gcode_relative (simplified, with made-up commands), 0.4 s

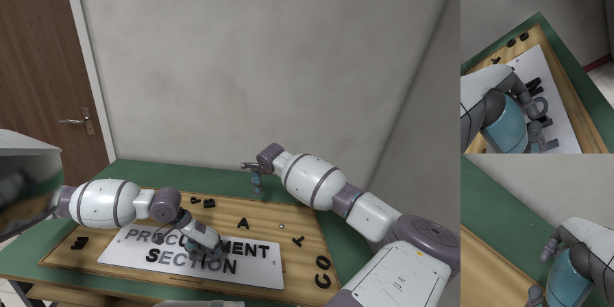R 800 -358 121, 0 0 -100, 100 1 0, 26, tips 24 26 134, 25 91 135, 9 54 93. L 500 -155 32, 0 0 -100, 2 100 0, 0, tips 24 -44 133, 27 -69 135, 9 -55 79. Base. Camera 28 -204 689, 89 -4 -46, -2 -100 5

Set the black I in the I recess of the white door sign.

T1 G91 G1 X0.0 Y0.0 Z0.0 A0.0 B0.0 C0.0 S26.7
T2 G91 G1 X-1.1 Y-0.5 Z-1.4
